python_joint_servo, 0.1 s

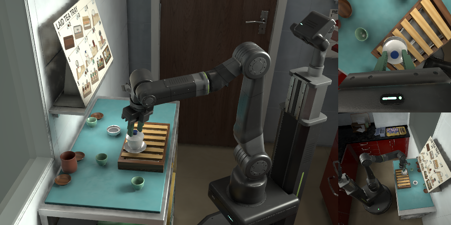R joints 11 16 80 -11 78 61, 476 -191 140, 7 -20 -98, -95 -32 0, 35. Torso joints 247. Base. Camera 884 890 927, -39 -76 -52, -90 44 2
arm.servo_j([0.199, 0.273, 1.405, -0.187, 1.362, 1.072])
arm.gripper.move(0.035)
torso.move(0.247)
base.move(0.000, 0.000, 0.000)

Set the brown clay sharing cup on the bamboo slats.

arm.servo_j([0.185, 0.287, 1.348, -0.201, 1.407, 1.101])
